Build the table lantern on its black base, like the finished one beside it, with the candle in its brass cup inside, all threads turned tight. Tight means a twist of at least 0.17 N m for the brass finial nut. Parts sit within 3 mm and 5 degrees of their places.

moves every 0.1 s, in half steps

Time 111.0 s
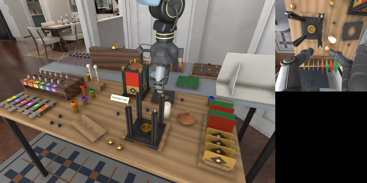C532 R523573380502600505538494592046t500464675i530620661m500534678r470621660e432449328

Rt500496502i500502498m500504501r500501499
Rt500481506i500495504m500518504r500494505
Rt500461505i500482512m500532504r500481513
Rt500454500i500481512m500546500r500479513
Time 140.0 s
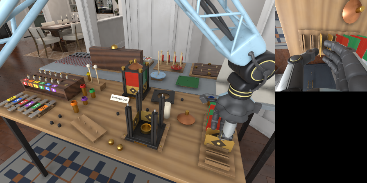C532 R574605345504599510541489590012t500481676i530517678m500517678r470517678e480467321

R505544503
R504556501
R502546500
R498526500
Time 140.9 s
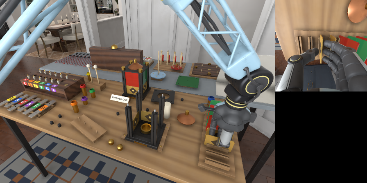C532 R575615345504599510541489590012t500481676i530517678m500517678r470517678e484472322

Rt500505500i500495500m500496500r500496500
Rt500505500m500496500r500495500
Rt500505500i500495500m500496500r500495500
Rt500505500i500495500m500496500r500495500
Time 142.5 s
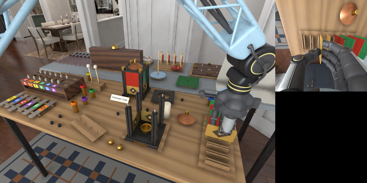C532 R572598346505599510541489590000t500489675i530509677m500509677r470509677e476463319

R423382513
R406396519
R392408519498498502500
R382422521
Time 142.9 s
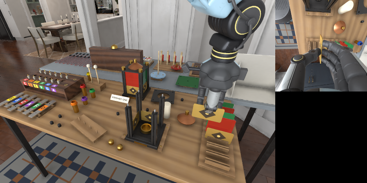C532 R558578349505599510541488591000t500489675i530509677m500509677r470509677e456448313

R374432524498498502500
R368444525498498500500
R364454525
R361470528500498502500
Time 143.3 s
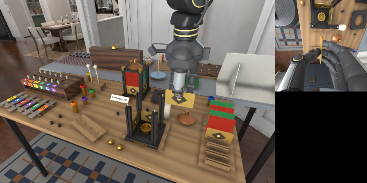C532 R533565353506599510539489591000t500489675i530509677m500509677r470509677e437437301

R361484528
R368508525498498502500
R386530520498498502500
R427550512
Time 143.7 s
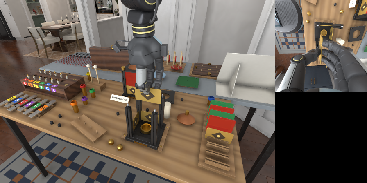C532 R506563358506599510538489592000t500489675i530509677m500509677r470509677e425432291

R471554506
R494538501
R500516500
hold
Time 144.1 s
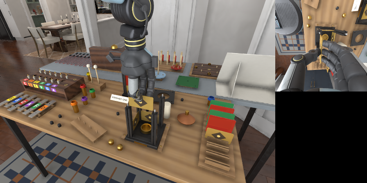C532 R499571360505599510538489592000t500489675i530509677m500509677r470509677e426433294

hold
hold
hold
R500502498500498500500
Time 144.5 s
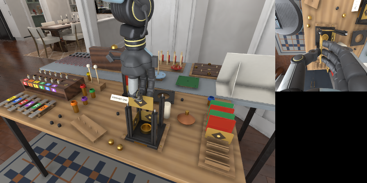C532 R499571360504599510538489592000t500489675i530509677m500509677r470509677e426433294

R501504496
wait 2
R500502500
hold
Rt500526485i500486494m500486493
R500502500
hold
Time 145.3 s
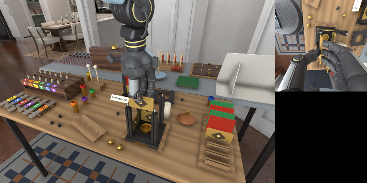C532 R500572359504599510537489592000t500489675i530509677m500509677r470509677e426433294

R500506500
R500508500
R500512500
R500512500
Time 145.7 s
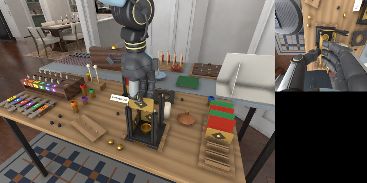C532 R500573359504599510537489592000t500489675i530509677m500509677r470509677e426433294

R500510500
R500506500
hold
hold
hold
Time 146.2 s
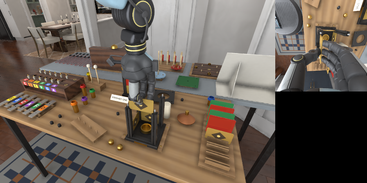C532 R500574359504599510537489592000t500489675i530509677m500509677r470509677e427434295

R500528500t500522489i500488495m500488495r500488495
R500556500t500519491i500490496m500490496r500489496
R500582500t500517492i500491497m500491496r500491496
R500588500t500516492i500492497m500492496
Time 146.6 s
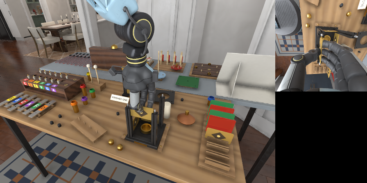C532 R500586359504599509537490592000t500489675i530510678m500509678r470509678e430436301

R500592498t500515493r500492497e529528559
R502592500t500514494i500492497m500492497
R500592500m500493497r500493497
R500588498t500513494i500493497
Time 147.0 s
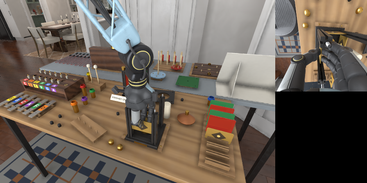C532 R500604359504599509537490592000t500489676i530510678m500510678r470509678e437442313

R500574498
R500556498
R500530498
R500512498500500500500
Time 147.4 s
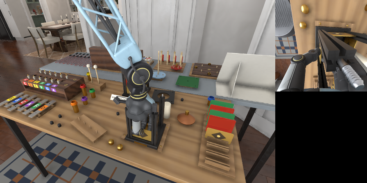C532 R500613359504599510537489592000t500489675i530510678m500510677r470509678e444447319

Rt500512495
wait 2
Rt500506498i500496499m500497499r500496499
R500502500t500501500i500499500m500499500r500499500
Rt500499500i500501500m500501500r500501500
R498496500
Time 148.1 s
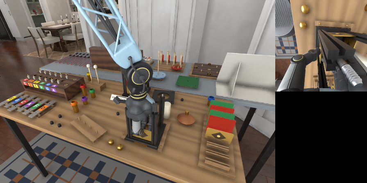C532 R500613359504599510537490592000t500488676i530511678m500511678r470510678e444447319

R498470500t500499499i500501499m500501499r500501499
R500440500i500501500m500501500r500501500
R500412500t500495499i500505500m500505500r500505500
R500402500t500495500r500505500
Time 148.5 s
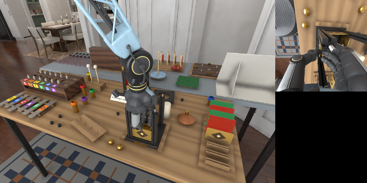C532 R500603359504599510537489592003t500486675i530513678m500513678r470512678e438443313

R500396500i500504500
R502396500r500502500
R510398501t500498500
R527402502m500501500
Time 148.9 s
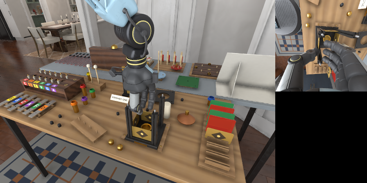C532 R500581359504599510537489592011t500482675i530517678m500516678r470516678e429436300

R569426504
R612456508500502500500r500501500
R641488510
R647504509500502500500e573540570
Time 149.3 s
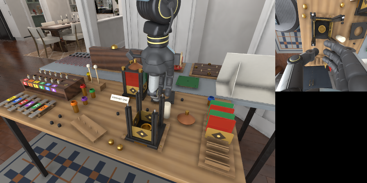C532 R519570360504599510538489592013t500481675i530517678m500517678r470517678e434437303

R644514506500502500500
R645524508
R645532508500502498500
R642538506502504498500
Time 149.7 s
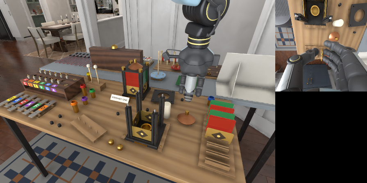C532 R548574362503600509539490592013t500481675i530517678m500517678r470517678e452448316

R638546507
R634556507
R620568505502502498500
R600576506e581578529
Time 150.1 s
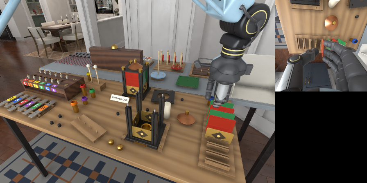C532 R574584363503600509541490591013t500481675i530517678m500517678r470517678e473464324

R563574503
R531562502
R506538501
hold
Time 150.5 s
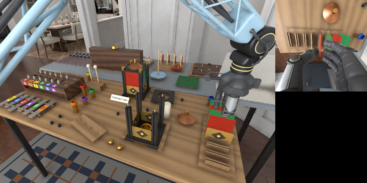C532 R583595363504599509541490591013t500481675i530517678m500517678r470517678e482473327

hold
hold
R502522502
R504544501
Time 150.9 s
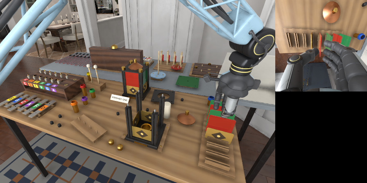C532 R583596363505599510541489591013t500481675i530517678m500517678r470517678e482474327

R504556499
R502546500
R500526500
hold
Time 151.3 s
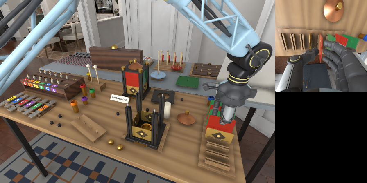C532 R583605364505599510541489591013t500481675i530517678m500517678r470517678e485478329

hold
hold
hold
Rt500502500i500497500m500497500r500497500
Rt500504500i500495500m500496500r500496500
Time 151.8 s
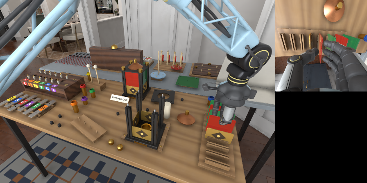C532 R583605364505599510541489591012t500481675i530516678m500516678r470517678e485478329

Rm500496500r500496500
Rt500504500i500495500m500496500r500496500
Rt500504500i500495500m500496500r500496500
Rt500504500i500495500m500496500r500496500
